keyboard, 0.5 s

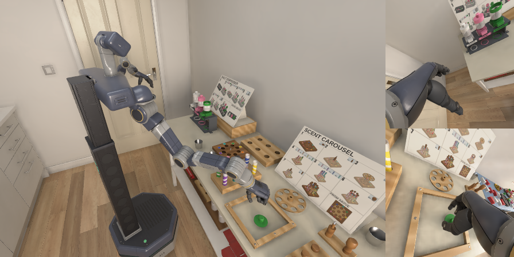R 258 725 572, -1 100 1, 100 1 -4, 21, tips 15 22 124, 15 72 126, 7 44 74, -10 40 66, -21 39 59. L -388 478 1444, 0 100 0, -79 0 -62, 96, tips 15 12 123, 21 -106 124, 4 -106 125, -13 -107 122, -28 -104 102. Base. Camera 803, -2 51 86, 100 4 0

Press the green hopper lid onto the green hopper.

R> d13 f25 s49 e3
